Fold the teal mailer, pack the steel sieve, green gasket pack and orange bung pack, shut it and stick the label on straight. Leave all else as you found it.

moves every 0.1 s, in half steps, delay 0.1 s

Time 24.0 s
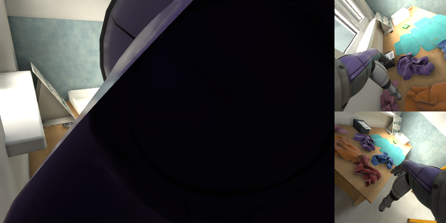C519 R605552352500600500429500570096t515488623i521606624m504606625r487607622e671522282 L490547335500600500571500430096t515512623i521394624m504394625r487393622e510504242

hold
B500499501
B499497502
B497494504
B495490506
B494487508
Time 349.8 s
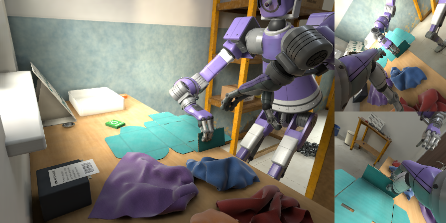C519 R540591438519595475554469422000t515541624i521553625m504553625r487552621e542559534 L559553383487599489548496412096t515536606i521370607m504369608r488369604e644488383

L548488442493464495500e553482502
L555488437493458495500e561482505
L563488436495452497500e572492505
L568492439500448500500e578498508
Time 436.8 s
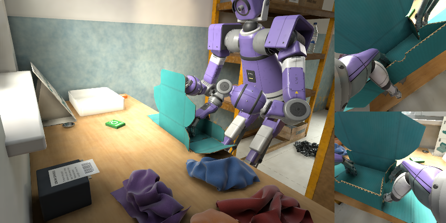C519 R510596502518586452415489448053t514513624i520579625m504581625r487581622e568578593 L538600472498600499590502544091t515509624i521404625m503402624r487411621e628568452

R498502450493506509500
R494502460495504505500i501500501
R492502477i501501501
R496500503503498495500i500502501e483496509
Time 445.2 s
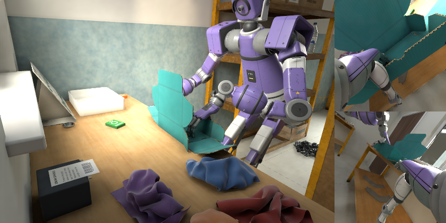C519 R509612547500583444500444417096t515465608i521628609m505628610r487629606e564559628 L539601473497600498590504544096t515520618i521396624m504389622r487402621e630569452

R467406481500480498500t500506504i500497502m499498501r500494505e439464511
R465404467502478500500t500513508i500492504m500496501r500495505e429466501
R473414458504478501500t500514508i500491504m500496501e432470492
R484420448506480501500t501518509i500490505m500495502r500497502
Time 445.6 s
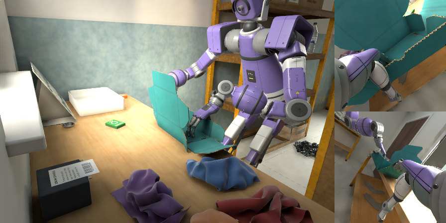C519 R503592540508584446513446417096t515477615i521620613m504622612r487623611e550551628 L539601473497600498590504544096t515516620i521397624m503390623r487402621e630569452

R491426439510484500500 Lt500501500i500506502m501506503
R492438436510484502500t500511505i500495503m500498502 Lt500502499i500505502m501505503
R491450439509480503500i500497502m500499501r500498501 Lt500503499
R489458439508478501500t500507503i500495503m500498502r500497502 Lt500503499i500504501
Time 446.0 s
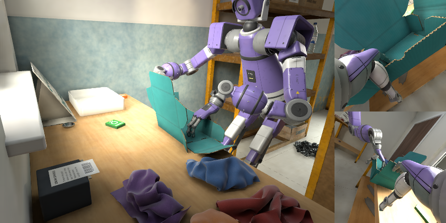C519 R502579527513588454526452416096t515492623i521613617m504618615r488621612e537548621 L539601473497600498590504544096t515518619i521397625m504389623r487402621e630569452

R491466439506478501500t500506501i500495503m500497503r500496503
R496472436507478503500t500509501i500493503m500495503r500495504
R504480435505480503500i500494503m500495503r500495504 Lt500501500
R514486433504484501500t500509501i500493503m500494503r500495503 Lt500501499m500505502
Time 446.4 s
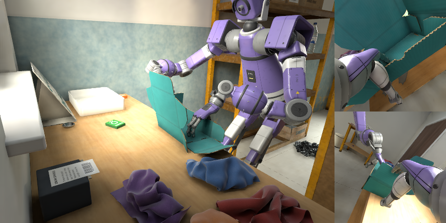C519 R502572514519590461540457419093t515501624i521606620m504613618r488615617e526549606 L539601473497600498590504544096t515520619i521397625m504390623r487402621e630569452

R522494434502488500500t500505501m500495503r500496502
R523512442496492499500t500506500i500495503m500496503r500497502
R523532452491498497500t500511502i500490505m500490505r500492503 Lt500499500
R518540469491500495500t500512502i500490505m500489505r500490503 Lt500498501i500505501
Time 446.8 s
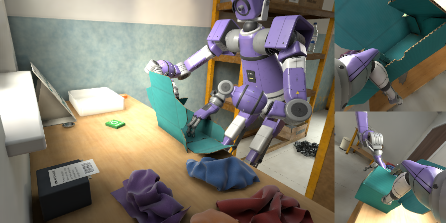C519 R507574502522589461544455423077t515510625i520598625m504606623r488609620e525553596 L539601473497600498590504544096t515521618i521397625m504389623r487402621e630569452

R508538485493500495500t501516500i500484502m500484502r500487502
R501536494495500497500t501515497i500483500m500486500r500486500
R498534500498502498500t501514496i500484499m500489499
R495538507500500500500t501514497
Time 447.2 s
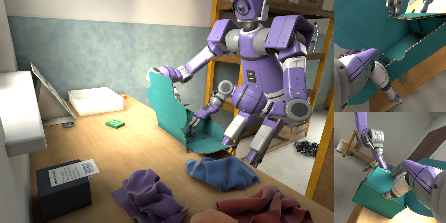C519 R508578500524587456543450425062t516520625i521595626m504598625r488592621e527556595 L539601473497600498590504544096t515519619i521397624m504389623r487402621e630569452

R492542513 Lt500501500i500495498m500502501r500487498
R493542509 Li500505502m500506503r500501500
R496538503502500498500e505504503 Li500505502r500503500
Lt500496501i500509502m501509503
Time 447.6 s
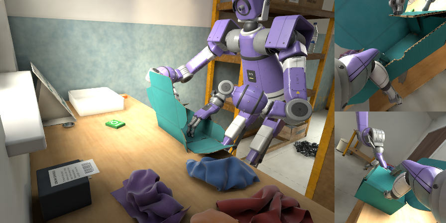C519 R507579502523587456543450425062t516523624i521598625m504601624r488591621e527555596 L540601473497600498590504544096t515520618i520396624m503387623r487400621e630569452

Lt500495502i500509502m501509503
hold
hold
R500526498 Lt500501500i500507502r500501500
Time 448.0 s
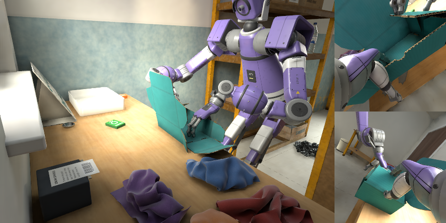C519 R507579503523587456543450425062t516523624i521598625m505601624r488591621e527555597 L539601473497600498590504544096t515516620i521397625m503389623r487402621e630569452

R498512498 Lt500502499i500506502m501507503
R498504498499498496500 Lt501503498i500505501
R496502501
R495506505 Lt500502499
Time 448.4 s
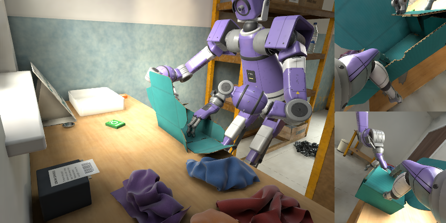C519 R507579503525587457543450425061t516517625i521592626m504595625r488591621e527555597 L539601473496600498590504544096t515519618i521398625m504389623r487403621e630569452

R493508507 Lt500501500
R495508507 Li500504501
R496508503 Lm500506502
hold
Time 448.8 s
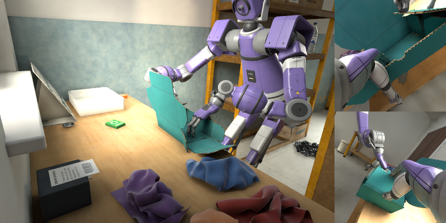C519 R506579504525586456543450425061t516517625i521592626m504595625r488591621e527554597 L539601473497600498590504544096t515520618i521398625m504389623r487403621e630569452

hold
R499500494507500503500 Lt500501500
R500494490511500506500t500513498i500486500m500492500
R500494488509500507500t500508499i500490500m500494500
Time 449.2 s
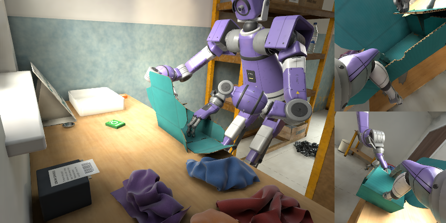C519 R506578503523589460544454423055t516520625i521588626m504592625r488591621e526553597 L539601473497600498590504544096t515521618i521398625m504389623r487403621e630569452

R499498494t500502500i500494500m500497500
R496502501500500498500t500493501i500499500r500499500
R493506505495500497500t499490500i500499499m500497500r500495500
R493508505491502495500t499483499i500504499m500501500r500498500
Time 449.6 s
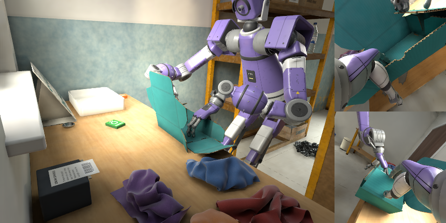C519 R506578503523589460545454423052t516520625i521585626m504588625r488590621e525553596 L539601473497600498590504544096t515522618i521398625m504389623r487403621e630569452

R494510503489502494500t499482499i500507499m500503500r500502500
R496514503482500489500t499483499i500508500m500505500
R498520500480500487500t499487499m500503500
R501520496484500490500t499493500i500501500m500501500
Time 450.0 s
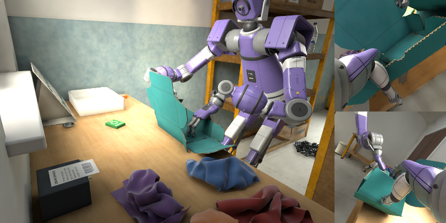C519 R505578505528582450540443428078t516499624i521592625m504591625r488591621e528556597 L539601473497600498590504544096t515521618i520398624m503389623r487403621e630569452

Rt499498500i500499500
Rt499502500
Rt498506501
Rt498507501
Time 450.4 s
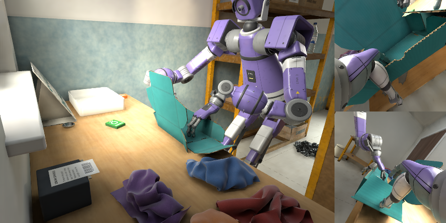C519 R505579505528581449540441429083t516494623i521591625m504591625r488592621e529557597 L539601473497600498590504544096t515521618i520398624m503389623r487403621e630569452

R503510493t498509501
R500504500498496498500t498511501
R495494509500496498500t499508501i500498500m500499500r500499500
R490470516502498500500t500505501i500499500
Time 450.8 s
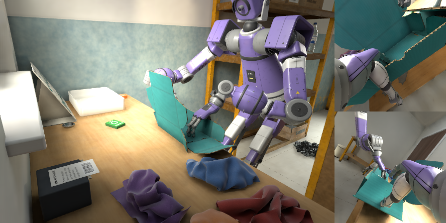C519 R505578506529581450541442429076t515500624i521591625m504591625r488592621e528556597 L539601473497600498590504544096t515521618i521398625m504389623r487403621e630569452

R485446522507498503500t500507501i500495500m500497500r500495500
R479440534513498508500t501517500i500490500m500494500
R473450547518500509500t501519500i499489500m500494500r500494500
R461468565518500509500t500498499i500498500m500497500e481454537
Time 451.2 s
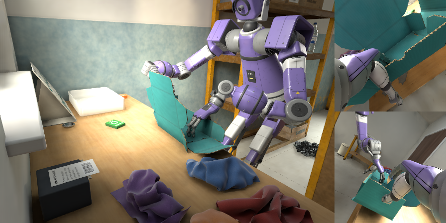C519 R501567513525587458544451425054t516515625i521582625m504586625r488586621e524549602 L539601473497600498590504544096t515521618i521398625m504389623r487403621e630569452

R453484578515500508500t499496499i500497500m500493500r500493500e488456538
R452504580511500504500t499501500i500495500m500495500e495468533
R455518574507500503500t500508500i500495500m500493500r500493500
R456536571505500503500t500510500i500495500m500495500
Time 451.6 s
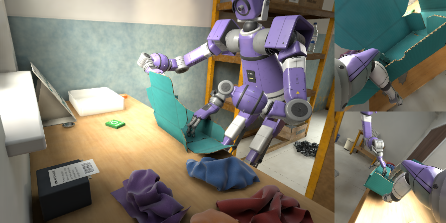C519 R491567530521591465546459421048t515516625i521577625m504580625r488579621e522542609 L539601473497600498590504544096t515521618i521398625m503389623r487403621e630569452

R460548567504500501500t500504500i500495500m500495500r500495500
R476534540t500503500m500495500r500496500
R490514514i500498500m500499500r500496500
Rt501508498i500496499m500498499
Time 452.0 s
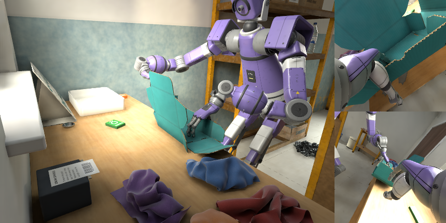C519 R486573540520592466546460421037t515521624i521572625m504574625r488573621e523541611 L539601473497600498590504544096t515521618i521398625m503389623r487403621e630569452

Rt500501500i500499500m500498500
R501504496500500500500t500502500i500498500m500499500
R506522485487500494500t499498501i500501501m500501501
R512540472476500486500t500504500i500498500m499500500r500499500
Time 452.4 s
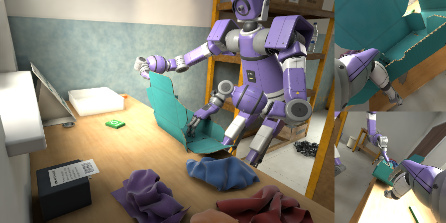C519 R486575539522590463546457422033t515523624i521570625m504573625r488572621e524543610 L539601473497600498590504544096t515521618i521398625m504389623r487403621e630569452

R517548463471502482500t500499500i501500500m500498500 Li500504501
R518544461471502484500t500503500i500497500m500498500r500498500
R518536461476500488500t500499500i500501500m500497500
R518530461478500489500i500501500
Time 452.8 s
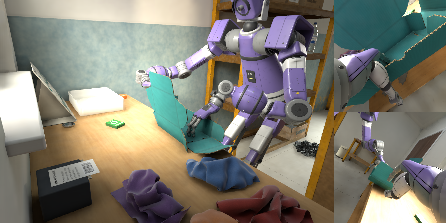C519 R491583530532578446539437433030t515525624i521569626m504571625r488570621e527552602 L539601473497600498590504544096t515521618i521398625m503389623r487403621e630569452

R518524461482500491500i500501500m500499500
R521518462484500490500
R521508462487500492500
R520500460489500494500
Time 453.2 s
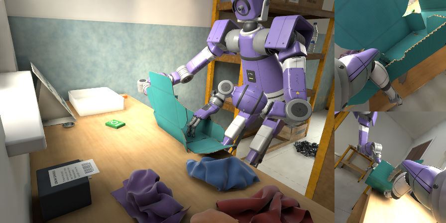C519 R496586522537568436534427441031t515524624i521570626m504570625r488570621e529557596 L539601473497600498590504544096t515521618i521398625m503389623r487403621e630569452

R518488461493500497500e507508495
R520482459495500497500
R522484458495500497500
R524492456
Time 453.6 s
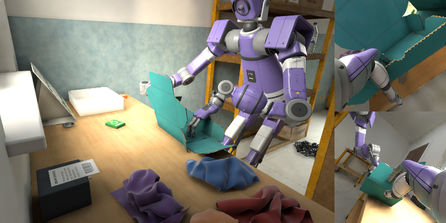C519 R500583513539564434532423445031t515524624i521569625m504570625r488570621e531560594 L539601473497600498590504544096t515521618i521398625m503389623r487403621e630569452

R524498456
R524502456
R519504463502502502500
R514506472505502503500
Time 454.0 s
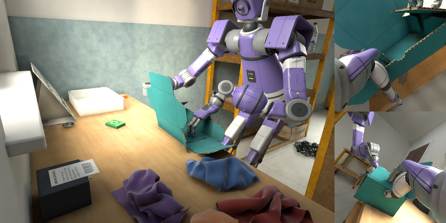C519 R505583504538564434532423444031t515524624i521570626m504570625r488570621e533562592 L539601473497600498590504544096t515521618i521398625m503389623r487403621e630569452

R509506480509500505500
R504504487513500506500
R502504490518500509500
R503504491522500513500e484480515
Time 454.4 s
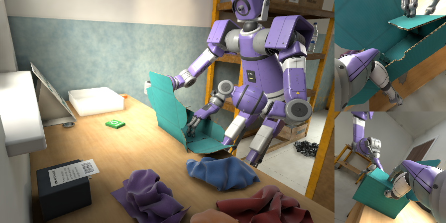C519 R507583502534572440536431438031t515524624i521570626m504570625r488570621e532561592 L539601473497600498590504544096t515521618i521398624m503389623r487403621e630569452

R503504491529500516500
R503504491529500516500
R501506494520500511500m500501501
hold
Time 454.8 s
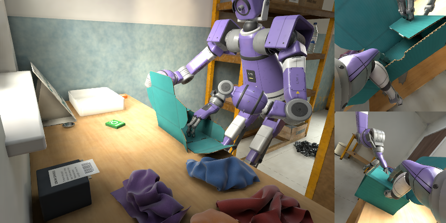C519 R507583501526584453542447427031t515524624i521570626m504569624r488570621e528556595 L539601473497600498590504544096t515521618i521397624m503389623r487403621e630569452

Rm500501502
hold
Rm499501502
R500516498509500503500m499502502
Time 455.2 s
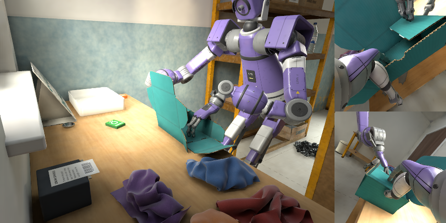C519 R507583501526585454543447427031t515524624i521570626m504569625r488570621e528556595 L539601473497600498590504544096t515521618i521397624m503389623r487403621e630569452

R501522496515500506500
R501526494520500509500
R501532494522500509500
R501534494524500511500
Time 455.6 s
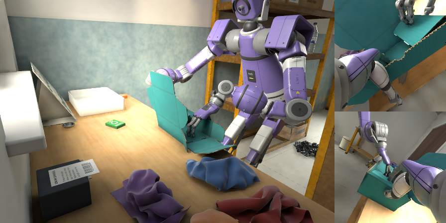C519 R507586501521591463545458421033t515524624i521571625m503573627r488570621e526555594 L539601473497600498590504544096t515521618i521397624m503389623r487403621e630569452

R501536496526500512500m500497500
R501540496529500516500i500498500
R502550498533500517500i500497500m501495499r499500501
R502560498537500517500t500501500i500497500m501495499r499501501 Lm500506503
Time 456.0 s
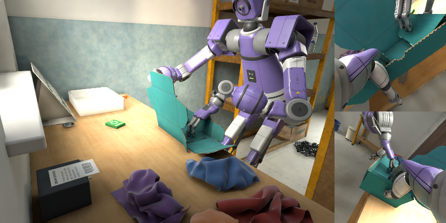C519 R508589499511597478549476416038t515522624i521574626m503577627r488572621e523552591 L539601473497600498590504544096t515521618i521397624m504388623r487403621e630569452

R502568500539500516500t500507499i500494499m501493498 Li500496499m500502501r500491499
R499566506530500512500t500511498m500491498r500498499 Li500494498r500487498
R496562513521502507500r501498499 Lt500495503i500494498
R493504497500500498500 L493502497500500500500i500496498
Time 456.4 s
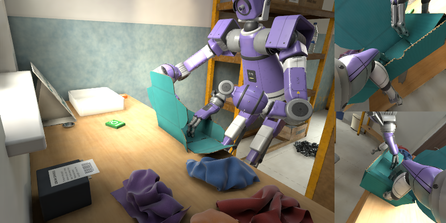C519 R508590498503599489550489414045t515518625i521577625m504579625r487574622e521551588 L540601473497600499590503544096t515521619i521393623m504386621r487391620e630569452

Rr501499500 Li501496498m501506502r500498500
Lm501505502
Rt501514498m500493499 Lt500499500i501500500
Lt500499500i500501501
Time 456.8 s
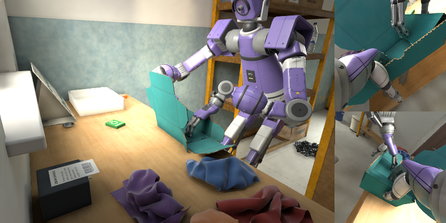C519 R508590497504599487550486414044t515518625i521575625m503577626r488573622e522551588 L539601473496600498590505544096t515516621i522389621m504388623r487389620e630569452

R499504506497500496500 L498502500
R495496517488498488500 L498500498m501504501
R491486524479498481500 L496500499
R489482522472498478500 L493500497
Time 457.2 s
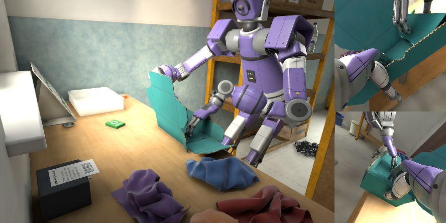C519 R507588499512597478549475417036t515522625i521573625m504574626r488573622e523552591 L538601473496600498590504544096t515516621i521390622m505391624r487389620e629569452

R493482517468498479500r500499500 L493502495
R494482511469500481500t500505499i499496499 L493504495m500501500
R490468514471500484500m500498500 L495508497m499499500
R485442522480500489500 L500514500
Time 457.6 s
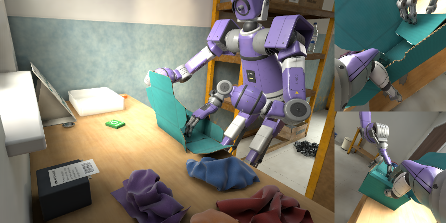C519 R506583502526587457544450425026t516528624i521568624m504570625r488572621e527555594 L537601472496600498590504543096t515516621i521390622m505392624r487389620e629569452

R479426532491504493500t500501500 L502518500m499498500
R473424534501512494500t500497501i501502501m500501500e486466541 L502524500
R467428535507522493500t500491501i501506501m500505500r500504500 L502524500
R465434534511530490500t500488501i500509501m500508500r500506500 L502524500m500497501
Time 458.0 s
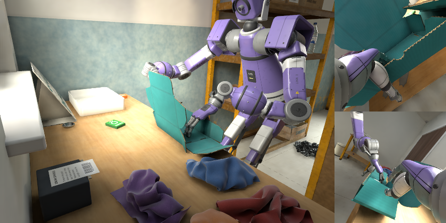C519 R500566509526585453535447423030t516526624i521570625m504571625r488573622e524549602 L537602472494600497590507543096t515516621i521390622m504392622r487389620e630569453

R465436526512534488500t500493500i500504500m500503500r500503500
R465438511510532488500t499492500i500507500m500506500r500506500
R456440491510530488500t500497500i500503500m500502500r500502500 Lm500497502
R438438467510530486500t500492500i500508500m500508500r500508500 Lm500496502
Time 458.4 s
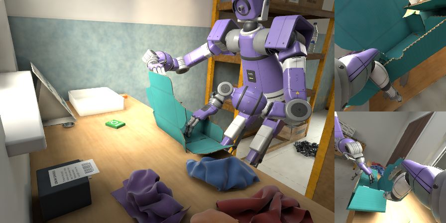C519 R492552512522587455511452413047t515516624i521578625m504578625r488580622e522542608 L537602472493600496590508544096t515516621i521390622m504392622r487389620e630569453

R425450449508528489500t500497500i500503500m500503500r500503500
R428472438505520493500t500492500i500507500m500507500r500507500 Lm501496502
R440508440501510496500t500492500i500507500m500507500r500506500 Lm501495502
R460552449
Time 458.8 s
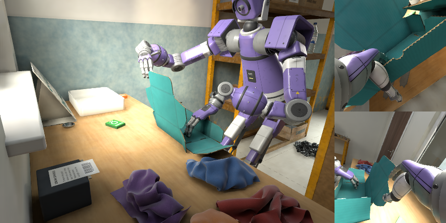C519 R478546501521587455495455411062t515508624i521586625m504585625r488587622e514538594 L537602472493600496590508544096t515516621i521390622m504392623r487389620e630569453

R481582467e505522469 Lm501494501
R500588488
R508568501
R507536503
